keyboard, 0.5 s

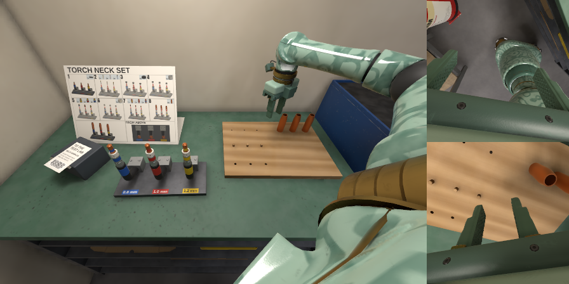R 223 364 535, 1 100 -1, 85 0 53, 39. L -409 213 -47, 0 100 0, 77 0 64, 110. Base. Head -40 44. Camera 512, 0 69 72, 100 0 0

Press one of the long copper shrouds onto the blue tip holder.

R> d59 f22 w44 q2
